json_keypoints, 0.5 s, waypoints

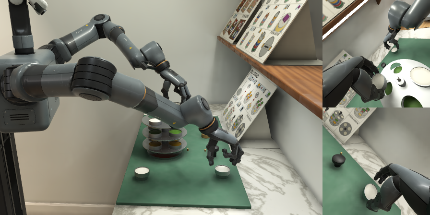R 699 -249 72, 0 0 -100, 100 0 0, 59, tips 16 8 124, 27 84 125, 6 84 125, -13 40 67. L 585 4 205, 0 0 -100, -85 53 0, 43, tips 16 -17 123, 26 -77 125, 6 -76 125, -13 -42 56. Base. Camera 344 -1139 561, 15 94 -31, 99 -16 0
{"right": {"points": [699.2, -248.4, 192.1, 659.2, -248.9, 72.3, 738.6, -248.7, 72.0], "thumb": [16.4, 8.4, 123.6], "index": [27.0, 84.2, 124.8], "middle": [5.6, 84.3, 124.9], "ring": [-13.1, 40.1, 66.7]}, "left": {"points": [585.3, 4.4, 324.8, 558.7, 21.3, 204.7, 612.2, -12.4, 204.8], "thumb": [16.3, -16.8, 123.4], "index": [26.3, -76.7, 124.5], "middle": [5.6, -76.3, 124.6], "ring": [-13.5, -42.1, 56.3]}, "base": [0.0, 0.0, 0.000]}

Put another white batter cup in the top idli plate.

{"right": {"points": [699.5, -248.8, 190.9, 659.6, -249.0, 70.9, 739.2, -249.0, 70.9], "thumb": [16.5, 7.8, 123.6], "index": [27.4, 84.3, 124.8], "middle": [5.6, 84.5, 124.9], "ring": [-13.2, 40.1, 66.5]}, "left": {"points": [578.4, 6.0, 311.3, 557.1, 18.3, 191.3, 599.1, -6.0, 191.2], "thumb": [18.1, -37.1, 119.5], "index": [25.3, -65.3, 122.6], "middle": [5.6, -66.3, 121.4], "ring": [-13.3, -41.7, 57.1]}, "base": [0.2, 0.0, 0.000]}
